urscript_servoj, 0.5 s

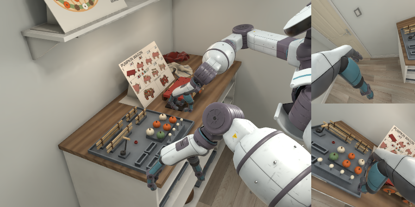R joints 111 39 -96 126 46 -84 90, 628 -22 105, -1 0 -100, 100 1 -1, 15, tips 24 33 133, 26 83 135, 8 54 93. L joints 127 118 -82 144 70 -85 58, 378 538 268, 1 0 -100, -83 -56 -1, 119, tips 21 14 152, 30 -130 154, 6 -130 154. Torso joints 460. Base. Camera 120 1052 897, 44 -72 -53, -87 -49 -6
servoj([1.9361, 0.6757, -1.6708, 2.1955, 0.7999, -1.4660, 1.5769]) # right
rq_move(224) # right
set_thumb([0.024, 0.033, 0.133]) # right
set_index([0.026, 0.083, 0.135]) # right
set_middle([0.008, 0.054, 0.093]) # right
servoj([2.2118, 2.0646, -1.4331, 2.5095, 1.2143, -1.4886, 1.0098]) # left
rq_move(0) # left
set_thumb([0.021, 0.014, 0.152]) # left
set_index([0.030, -0.130, 0.154]) # left
set_middle([0.006, -0.130, 0.154]) # left
set_torso([0.460])
set_base([0.000, 0.000, 0.0000])

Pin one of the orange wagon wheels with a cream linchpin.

servoj([1.9111, 0.6365, -1.6856, 2.2241, 0.7489, -1.5079, 1.6331]) # right
rq_move(230) # right
set_thumb([0.024, 0.035, 0.133]) # right
set_index([0.026, 0.079, 0.135]) # right
set_middle([0.009, 0.054, 0.093]) # right
servoj([2.2114, 2.0656, -1.4349, 2.5096, 1.2128, -1.4868, 1.0095]) # left
